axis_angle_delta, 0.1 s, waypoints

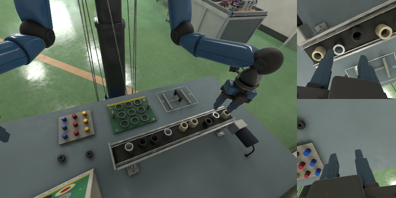R 475 -408 163, 0 0 -100, 5 -100 0, 32. L 532 387 205, 0 0 -100, -47 -88 0, 46. Base. Camera 754 -46 614, -59 26 -76, 26 96 12

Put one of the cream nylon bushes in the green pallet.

right position: -1.1 3.9 -2.7; rotation: 0.08 -0.05 -1.00 3.0
left position: -0.2 1.5 -0.9; rotation: 0.00 0.00 -1.00 9.0
base: 0.0 0.0 0.0
